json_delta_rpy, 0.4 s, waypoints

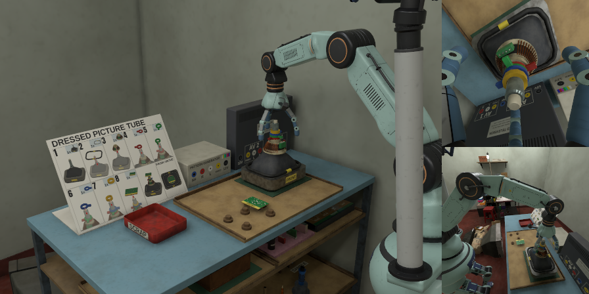R 564 -139 203, -3 -2 -100, 86 51 -4, 138, tips 0 -77 147, 66 38 147, -67 39 147. Base. Camera -415 1086 722, 67 -65 -35, -70 -72 0

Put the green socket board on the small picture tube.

{"arm": {"position": {"x": -3.8, "y": 10.0, "z": 80.1}, "rotation": {"roll": -0.4, "pitch": -1.9, "yaw": -2.6}, "grip": 0.74, "thumb": {"thumb_x": 0.0, "thumb_y": 13.2, "thumb_z": -0.5}, "index": {"index_x": -17.0, "index_y": -10.0, "index_z": -0.3}, "middle": {"middle_x": 16.3, "middle_y": -9.2, "middle_z": -0.3}}}
